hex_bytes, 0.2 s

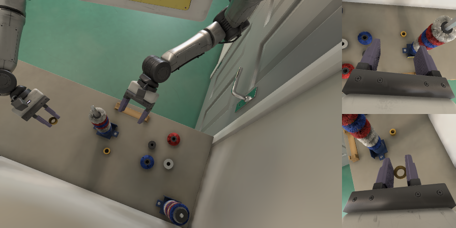R -314 699 221, 70 55 -46, -55 0 -83, 25. L -45 659 241, -43 55 -72, -86 -1 51, 67. Base. Camera 841, 13 93 35, 99 -13 0

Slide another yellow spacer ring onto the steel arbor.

9C56E173E85A80F7B2C296D662D8298EE80375949D800800800
